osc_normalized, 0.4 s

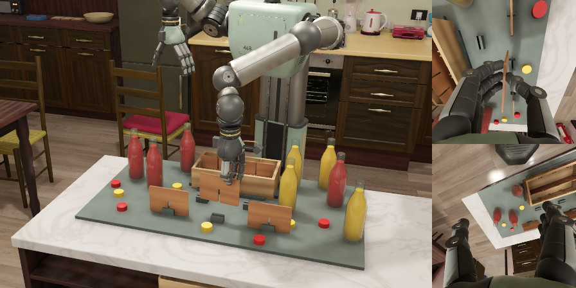R 446 -191 400, 0 0 -100, 0 100 0, 126, tips 0 -75 145, 23 74 147, 0 74 147, -23 74 147. L 659 178 159, -8 -1 -100, 99 12 -8, 0, tips 0 10 144, 23 -8 146, 0 -7 146, -23 -6 147. Base. Camera 1745 788 824, -78 -48 -41, -53 85 1

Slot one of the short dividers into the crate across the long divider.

[0.000, 0.000, 0.000, 0.000, 0.000, 0.000, -1.00, 0.000, 0.000, 0.000, 0.000, 0.000, 0.000, 0.000, 0.000, 0.000, 0.000, 0.000, 0.000, -0.176, -0.075, 0.169, -0.005, -0.002, -0.447, 1.00, 0.000, 0.000, 0.000, 0.000, 0.000, 0.000, 0.000, 0.000, 0.000, 0.000, 0.000, 0.000, 0.000, 0.000, 0.000]
